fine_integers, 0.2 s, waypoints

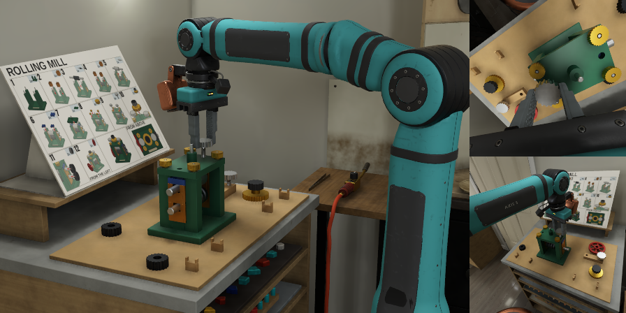R 525 -235 194, 0 0 -100, 40 92 0, 38. Camera -54 1172 576, 33 -91 -27, -94 -34 0
52546,-23452,19397,6451,30744,-21,3810

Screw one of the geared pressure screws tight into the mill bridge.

52413,-23395,19479,15045,27596,-16,2850
